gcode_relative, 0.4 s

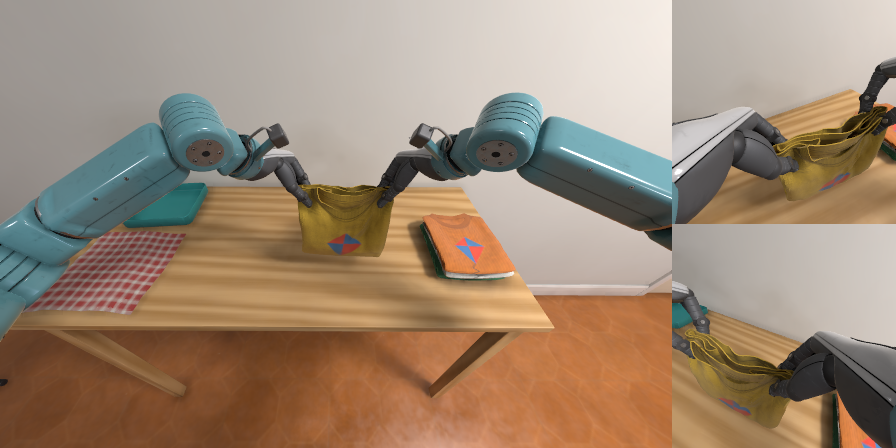R 553 -90 247, -4 50 -87, 100 0 -5, 2, tips 15 37 126, 21 53 126, 6 54 127. L 554 58 246, -5 -50 -86, -100 0 5, 2, tips 15 -37 125, 21 -53 126, 6 -54 126. Base. Head 0 43. Camera 174 1 530, 73 0 -68, 0 -100 0

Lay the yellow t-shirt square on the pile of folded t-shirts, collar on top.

T1 G91 G1 X0.0 Y0.0 Z0.0 A0.0 B0.0 C0.0 S0.0
T2 G91 G1 X0.0 Y0.0 Z0.0 A0.0 B0.0 C0.0 S0.0
M100 (base) -23.4 -118.4 0.0
